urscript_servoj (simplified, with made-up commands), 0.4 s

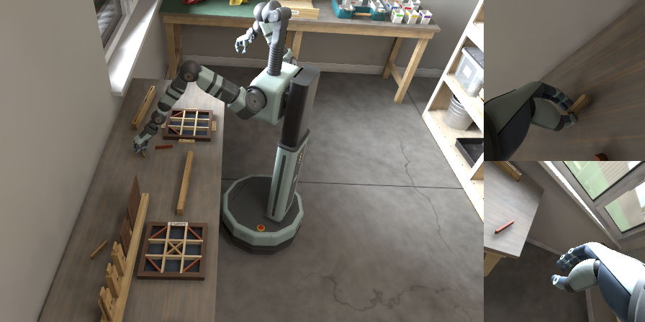R joints 151 -9 -61 125 -56 -6 -21, 424 -367 206, 0 0 -100, 100 0 0, 16, tips 13 25 104, 20 53 105, 5 54 105, -8 34 55. L joints 131 22 -14 102 20 7 27, 493 481 26, 0 0 -100, -54 -84 0, 16, tips 13 -25 105, 20 -54 106, 5 -54 105, -8 -34 55. Torso joints 664. Base. Camera -519 1458 1277, 31 -65 -69, -87 -49 7
right: servoj([2.6400, -0.1589, -1.0561, 2.1774, -0.9811, -0.1092, -0.3705])
right: rq_move(204)
right: set_thumb([0.013, 0.025, 0.104])
right: set_index([0.020, 0.053, 0.105])
right: set_middle([0.005, 0.054, 0.105])
right: set_ring([-0.008, 0.034, 0.055])
left: servoj([2.2826, 0.3759, -0.2518, 1.7750, 0.3526, 0.1271, 0.4783])
left: rq_move(204)
left: set_thumb([0.013, -0.025, 0.105])
left: set_index([0.020, -0.054, 0.106])
left: set_middle([0.005, -0.054, 0.105])
left: set_ring([-0.008, -0.034, 0.055])
set_torso([0.664])
set_base([0.000, 0.000, 0.0000])

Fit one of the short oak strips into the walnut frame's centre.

right: rq_move(203)
right: set_middle([0.005, 0.053, 0.105])
right: set_ring([-0.009, 0.033, 0.055])
left: servoj([2.2735, 0.3803, -0.2519, 1.7699, 0.3448, 0.1337, 0.4696])
left: rq_move(207)
left: set_thumb([0.013, -0.026, 0.104])
left: set_index([0.020, -0.052, 0.105])
set_base([0.000, 0.000, -0.0001])
